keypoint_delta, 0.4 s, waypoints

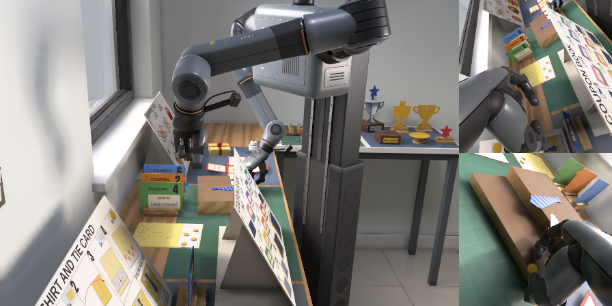R 99 697 1681, 0 100 1, -85 1 -52, 9, tips 17 28 108, 26 64 109, 6 44 75, -13 40 67. L -69 384 1015, 5 98 -20, 22 -21 -95, 10, tips 17 -28 107, 26 -65 109, 6 -44 74, -13 -40 67. Base. Camera 717, 0 32 95, 100 -1 0

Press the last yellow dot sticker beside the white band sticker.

R500500500498500499505500504t500499500i499493500m500500500r500500499 L500500500501499496499501504t501500500i500500500m500500500r500500500 B500500500
